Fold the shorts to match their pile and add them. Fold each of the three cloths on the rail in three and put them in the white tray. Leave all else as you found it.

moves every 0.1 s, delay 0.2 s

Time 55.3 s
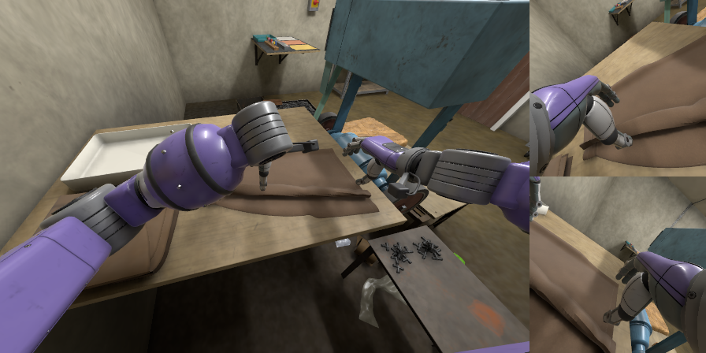C546 R561581338491592538478461589069t515504624i521589625m504589626r488590622e626531248 L498582332499600505524505403070t515496624i521411626m504411625r487410622e437563286 E494546

R496502494484500496500 L512503502493500498500e510492505
R497501495484500496500 L511502502493500498500e508492505
R497503495484500496500 L509503501493500498500e507493504
R498504497485500496500 L508504501493500498500e506492504
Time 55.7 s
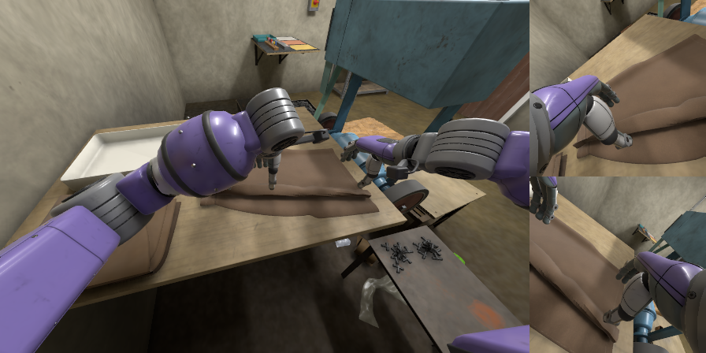C546 R560581335496598517476482596069t515504624i521589625m504589626r488590622e625528254 L504583333502600495524494403070t515496624i521411626m504411625r487410622e441559289 E494546

R498504498484500496500 L507504501493500498500e504493503
R498505498484500496500 L505505501493500498500e503495502
R499506499485500496500 L503506501493500498500e502496502
R499508499486500496500 L501508502493500498500e500495502
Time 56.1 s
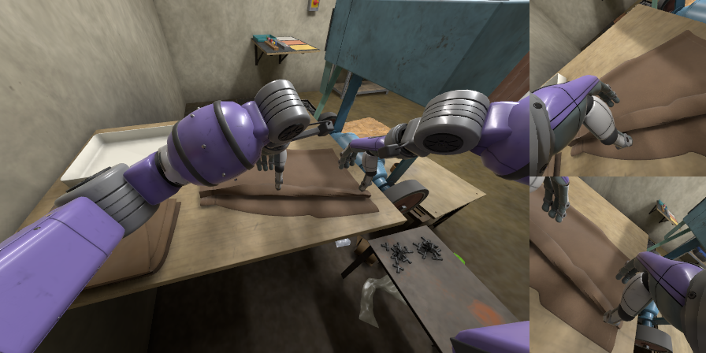C546 R559583332502600494476506597069t515504624i521589625m504589626r488590622e621524262 L507584333504599484524484404070t515496624i521411626m504411625r487410622e444556291 E494546

R500514499491500498500 L500513501e497496501
R500520499 L500517501e494497500
R501521498 L500517500e495499500
R500516499 L500514500e496499500
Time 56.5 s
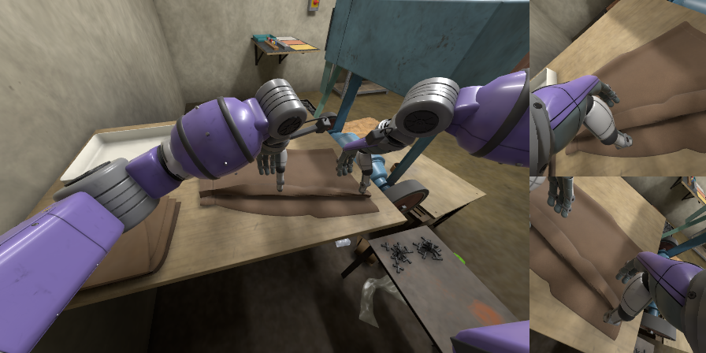C546 R559587331506597475477526594069t515504624i521589625m504589626r488590622e617522269 L508588333507597475524475406070t515496624i521411626m504411625r487410622e444554291 E494546

R500509500 L499508500500500500500
hold
hold
hold
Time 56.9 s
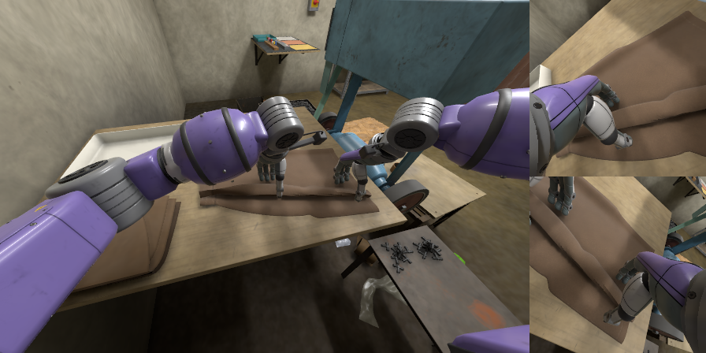C546 R559593330506597475477526594069t515504624i521589625m504589626r488590622e616524270 L508594333507597475524475406070t515496624i521411626m504411625r487410622e442553291 E494546

hold
R501500497 L501500497
R502500494 L502500494e498495501
R502500490 L503500489e496491502
R503500488 L503499487e497493501
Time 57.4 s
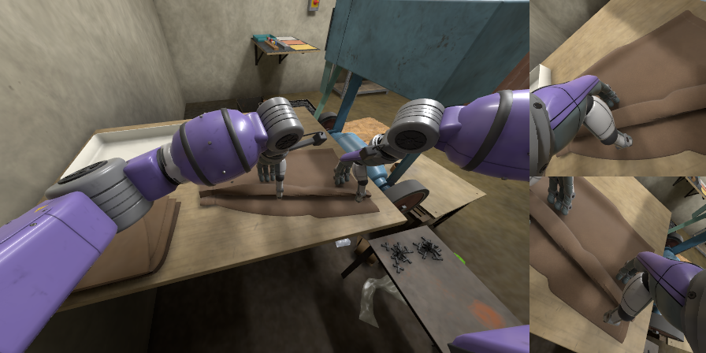C546 R559593329506597475477526594069t515504624i521589625m504589626r488590622e617524269 L509594332507597475523474406070t515496624i521411626m504411625r487410622e442554291 E494546

R503500486 L504500485e497494501
R504500485 L504500484e497491502
R504500485 L504500484e497495501
R504499485 L504499484e499499500
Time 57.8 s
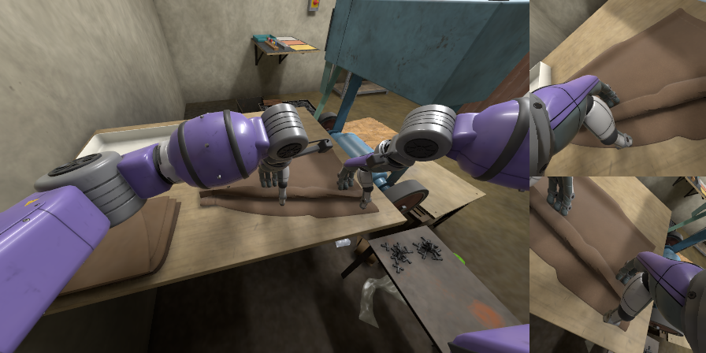C546 R561594324506597475477526594069t515504624i521589625m504589626r488590622e619525266 L510594326507597476523475406070t515496624i521411626m504411625r487410622e441551292 E494546

R503499485 L504498485e500495501
R503498485 L504498485e500489503
R504498486 L504498485e499491502
R504498487 L503498486e500491502
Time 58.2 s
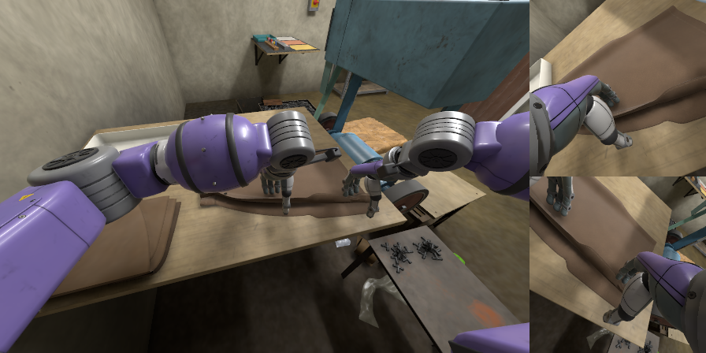C546 R562593318506597475477526594069t515504624i521589625m504589626r488590622e622526260 L512593320507597476523475406070t515496624i521411626m504411625r487410622e440549292 E494546

R502498489 L503497489e500490502
R501499493 L502498492e501491502
R501499497 Le500495501
L500500498
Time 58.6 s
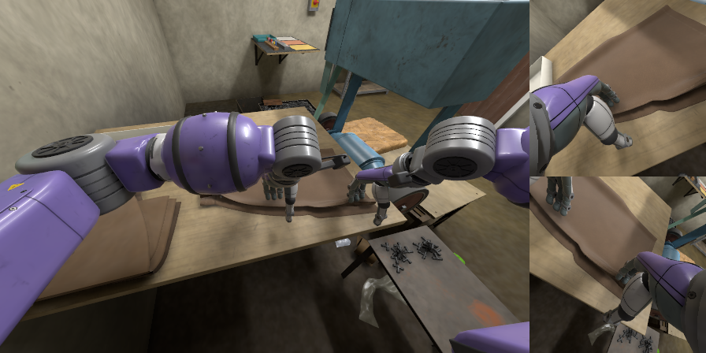C546 R563592313506597475477526594069t515504624i521589625m504589626r488590622e624527255 L513592314507597476524475406070t515496624i521411626m504411625r487410622e440544293 E494546

hold
R500500500
hold
R500501498 L501501499
R501502496 L501502496
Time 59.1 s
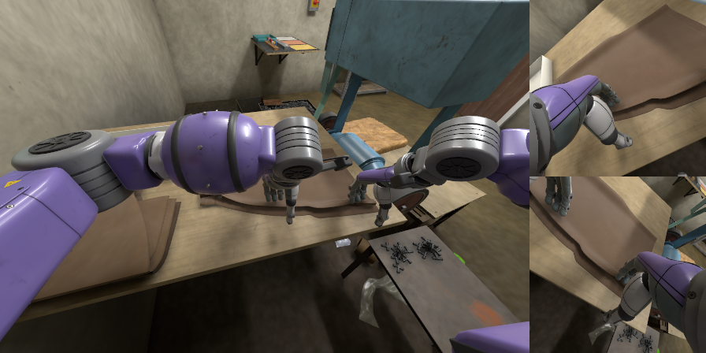C546 R564592312506597475477526594069t515504624i521589625m504589626r488590622e624528254 L513592313507597475523475406070t515496624i521411626m504411625r487410622e440543293 E494546

R502504493 L502504492
R502504491 L502504490
R502504490 L503504489
R502502491 L503502489
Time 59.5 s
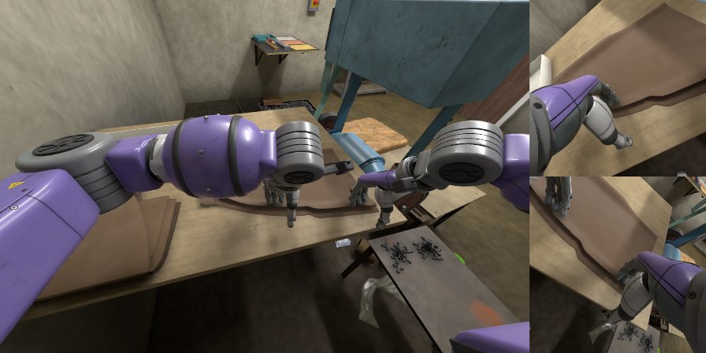C546 R564593310506597475477526594069t515504624i521589625m504589626r488590622e625528253 L514593311507597475524474406070t515496624i521411626m504411625r487410622e441544293 E494546

R502501490 L503501488e503497501
R503500489 L503500487e503492502
R503500490 L503500488e503492502
R502500493 L503500490e503494501
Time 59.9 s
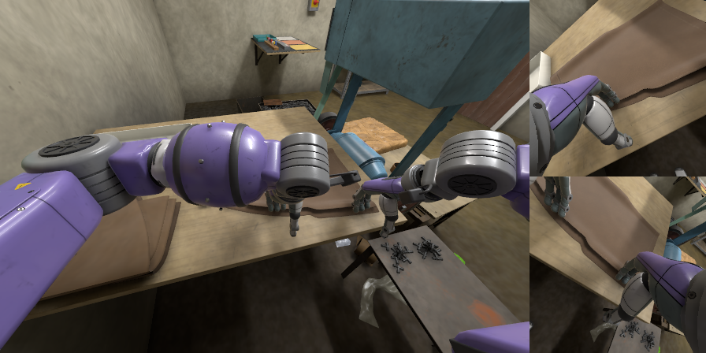C546 R565594306506597475477526594069t515504624i521589625m504589626r488590622e626529249 L515594306507597476524475406070t515496624i521411626m504411625r487410622e442544293 E494546

R501498496 L502497492e503494501
R500495497 L501495494
R500491498 L501492495e502491502
R500488499 L501488496e502486502
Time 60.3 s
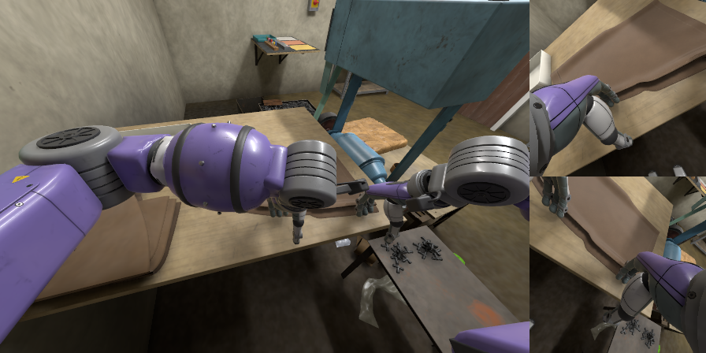C546 R566594303506597475477526594069t515504624i521589625m504589626r488590622e627530245 L516594302507597476524475406070t515496624i521411626m504411625r487410622e443541294 E494546

R501486499 L501486496e502482502
R500485500 L501485497e502484501
R500488500 L501488498e501486501
R500491500 L500490500e500486501
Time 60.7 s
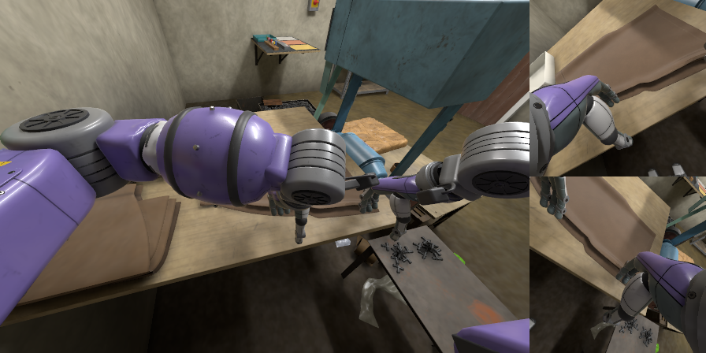C546 R566588302506597475477526594069t515504624i521589625m504589626r488590622e627530244 L516588300507597476524475406070t515496624i521411626m504411625r487410622e444536295 E494546

R500495499
L500498500
hold
hold
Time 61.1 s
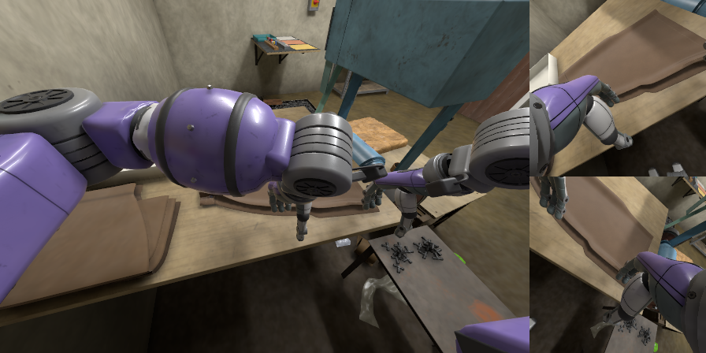C546 R566584302506597475477526594069t515504624i521589625m504589626r488590622e627530243 L516585300507597475524475406070t515496624i521411626m504411625r487410622e444530295 E494546

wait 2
B502499497
B507496487
B514491472
B521486456
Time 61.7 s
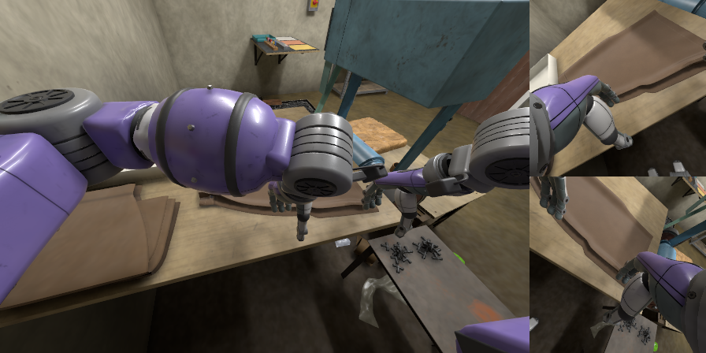C546 R566584302506597475477526594069t515504624i521589625m504589626r488590622e627530244 L517584300507597475523475406070t515496624i521411626m504411625r487410622e444531295 E494546

R502501502 B527481444
B531478436
B535476429
B536476426
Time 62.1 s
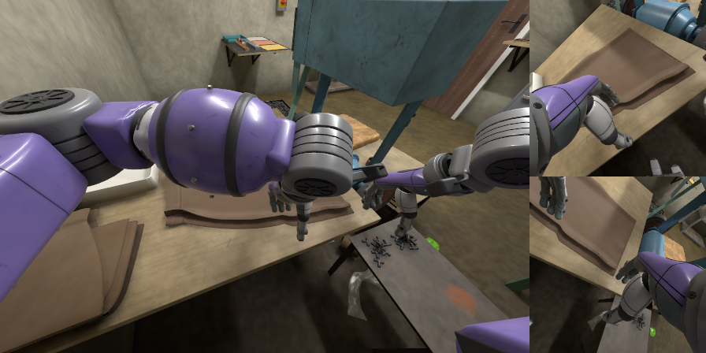C546 R566584302506597475477526594069t515504624i521589625m504589626r488590622e626530245 L517585300507597475523475406070t515496624i521411626m504411625r487410622e441531292 E494546

B535476427
B533476430
B530479437
B525482446
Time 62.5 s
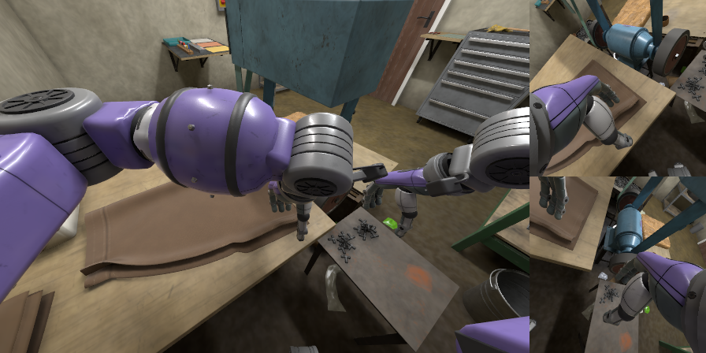C546 R566584302506597475477526594069t515504624i521589625m504589626r488590622e626530244 L517585300507597475523474406070t515496624i521411626m504411625r487410622e441530291 E494546

B519487460
B513492473
B506496487
hold
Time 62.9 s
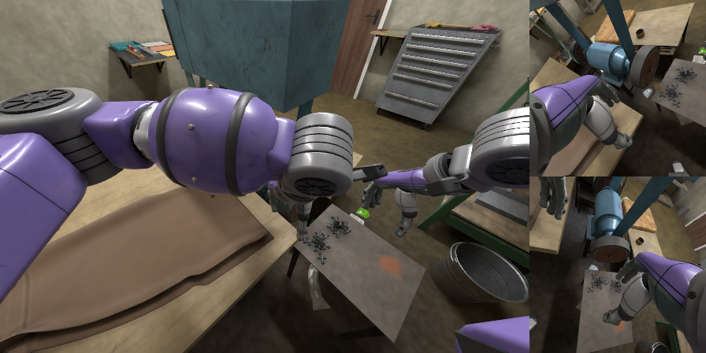C546 R566584302506597475476526594069t515504624i521589625m504589626r488590622e626530244 L516585300506597475524474406070t515496624i521411626m504411625r487410622e442530293 E494546

hold
hold
hold
hold
